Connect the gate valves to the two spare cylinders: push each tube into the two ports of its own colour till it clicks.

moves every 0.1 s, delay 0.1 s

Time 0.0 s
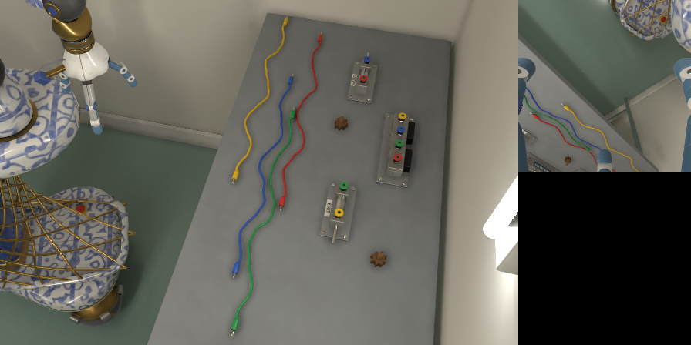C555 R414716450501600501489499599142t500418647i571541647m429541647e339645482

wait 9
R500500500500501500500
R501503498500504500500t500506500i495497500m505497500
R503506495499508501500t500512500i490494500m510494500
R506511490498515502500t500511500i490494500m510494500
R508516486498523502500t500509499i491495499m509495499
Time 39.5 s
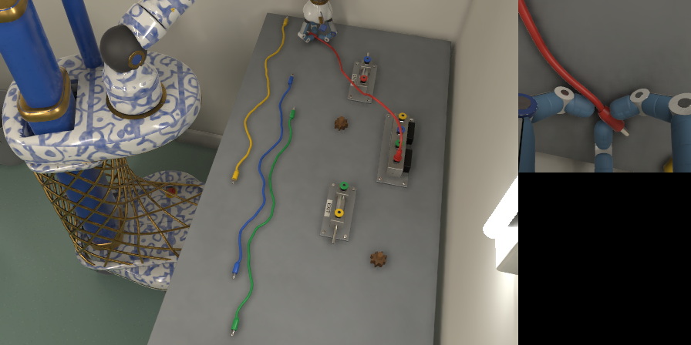C555 R546797589500600500409500542021t500479630i515508629m485508629e478703555

Rt500497502i506504503m494504503
hold
hold
Rt500499501
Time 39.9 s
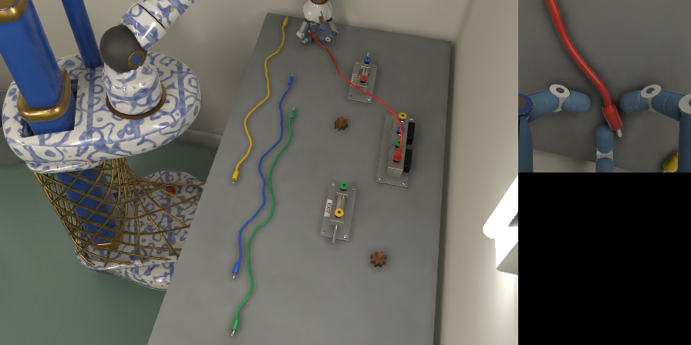C555 R546796589500600500409500542034t500475632i522513632m479512632e478702555

hold
R500502501500501500500
R499502501500502500500t500502500i500500501m500500501
R499502501500502500500t500505500i496498500m504498500
hold
Rt500504500i496498500m504498500
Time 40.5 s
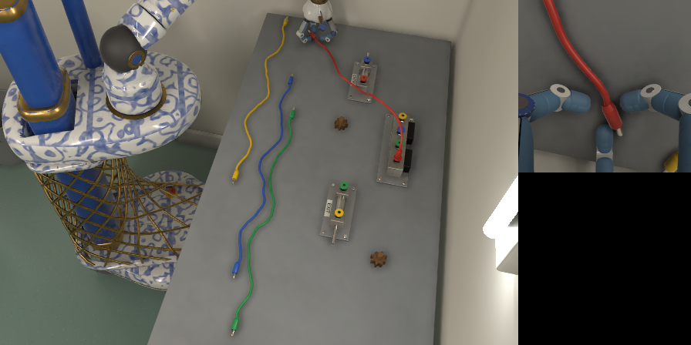C555 R545796589500600501410500544031t500477633i521512632m479512632e478702555

Rt500503500i496498500m504498500
Ri496498500m504498500
Rt500503500i496498500m504498500
Rt500503500i501500500m499500500
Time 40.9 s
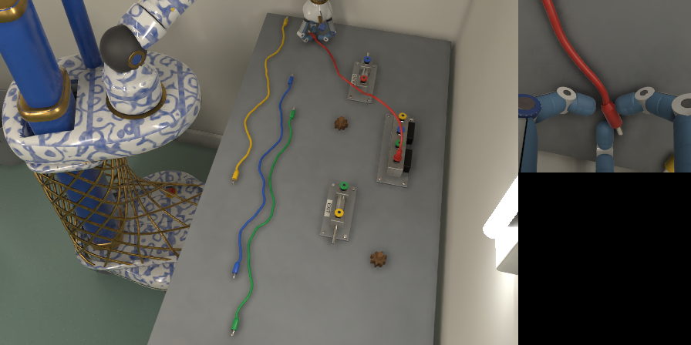C555 R545796589501600500410500544021t500482632i517510632m484510632e478703555

Rt500503500
Rt500504500
R500501500i501501501m499501501
Rt500503501
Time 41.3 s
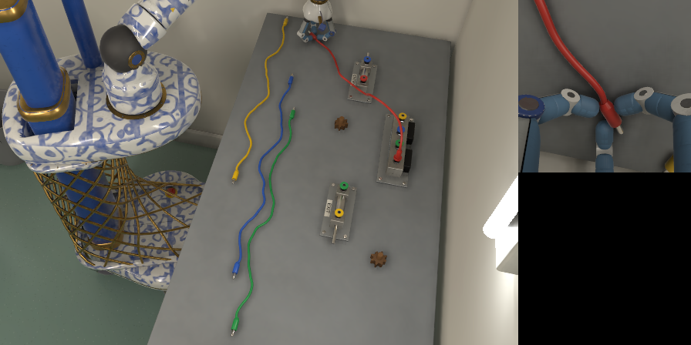C555 R545796589500600500410500544019t500486632i517509632m484509632e478703555

Rt500503501
Rt500503498i494497497m506497497
Rt500507494i487492491m513492491
Rt500511490i481489485m518490485
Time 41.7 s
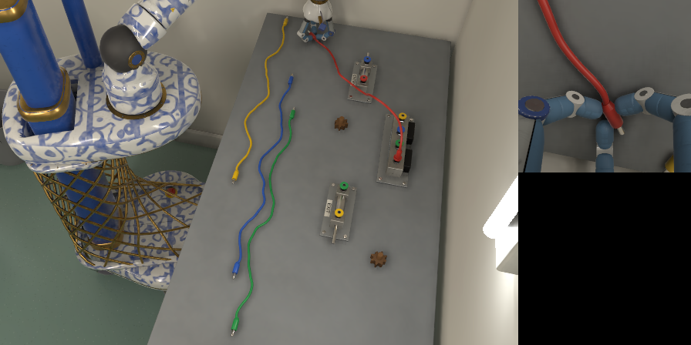C555 R546797589500600500410500544014t500490632i516510632m486508631e478703555

Rt500510492i483490487m513493490
Rt500510494i482488487m511498495
Ri484488488m511497493
Rt500510494i484487488m512497493
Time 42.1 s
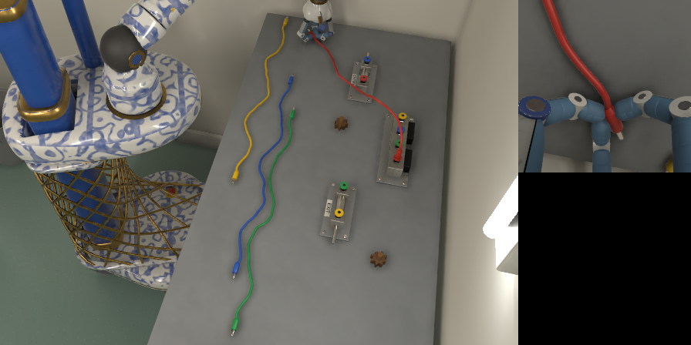C555 R545797589500600500410500544007t500492629i513511630m491501627e478703555

Rt500511493i483487487
Rm513497491
R500499500
R500496500
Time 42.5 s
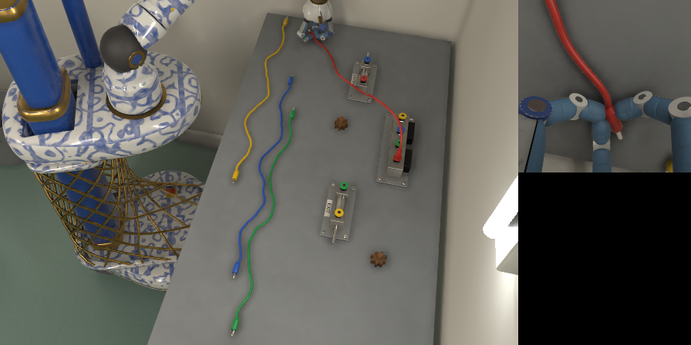C555 R545797589500600500410500544006t500493630i513512631m491501628e478703555

R500490500
R500482498499500499500
R502476495497499497500
R504473489494497493500
